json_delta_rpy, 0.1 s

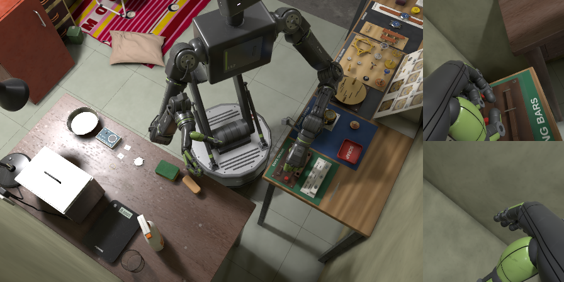R 491 -301 1249, 84 54 -7, 54 -84 5, 96, tips 15 -12 123, 21 106 124, 4 106 125, -13 107 122, -28 104 102. L 486 35 836, 0 -19 -98, -70 70 -14, 1, tips 17 -35 106, 19 -59 108, 6 -43 74, -10 -40 66, -21 -39 60. Base. Camera 951 -455 2338, -42 15 -90, 40 92 -3

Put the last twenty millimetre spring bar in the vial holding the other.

{"left": {"position": {"x": -1.5, "y": -1.5, "z": -1.6}, "rotation": {"roll": 0.9, "pitch": -0.5, "yaw": -0.2}}}
